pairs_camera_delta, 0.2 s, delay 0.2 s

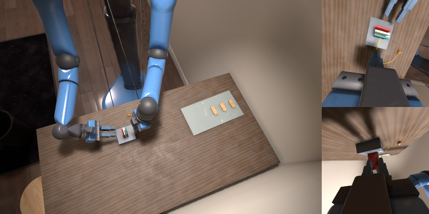R -236 124 879, 80 11 59, -15 -92 37, 22. L -117 101 885, -30 46 84, -40 -86 32, 1. Base. Camera 951, 6 -38 -92

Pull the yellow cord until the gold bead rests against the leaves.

R: position x=+20 y=+11 z=-6 rotation rx=+0.6 ry=-4.4 rz=-10.1 | L: position x=-13 y=+3 z=-2 rotation rx=+0.0 ry=-0.1 rz=+0.0 grip=-1 | base forward=+0 left=+0 turn_left=+0.0
